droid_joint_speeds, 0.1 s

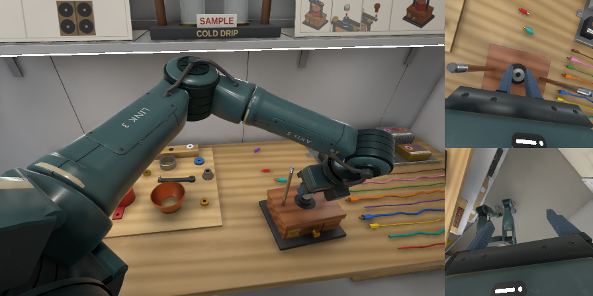R joints -3 116 35 125 -51 97 -134, 290 -299 1080, 0 0 -100, 0 -100 0, 110. L joints 100 14 -108 91 -104 90 124, 518 83 877, 32 34 -88, 73 -68 0, 25. Torso joints 315. Base. Head 35 35. Camera 102 50 1259, 67 46 -58, 57 -82 0

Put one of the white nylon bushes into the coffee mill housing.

[0.00, 0.00, 0.00, 0.00, 0.00, 0.00, 0.00, 0.00, -0.04, 0.00, -0.02, -0.03, -0.03, -0.04, -0.01, 1.00, 0.000, 0.000, 0.000, 0.00, 0.00, 0.00]
